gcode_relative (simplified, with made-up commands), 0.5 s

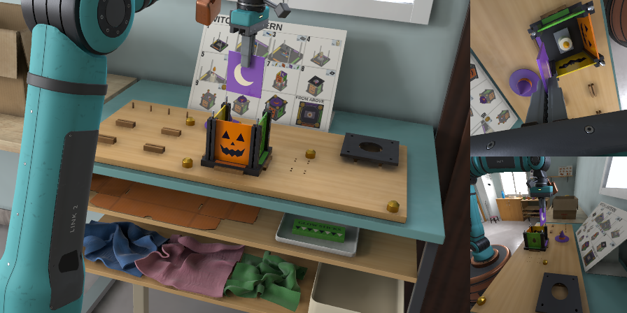R 760 -91 248, 0 1 -100, -100 10 0, 2. Camera -422 -457 607, 86 27 -44, 33 -94 7

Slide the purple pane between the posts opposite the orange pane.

G91 G1 X0.9 Y-2.7 Z-15.2 A-0.1 B-0.4 C2.5 S0.1
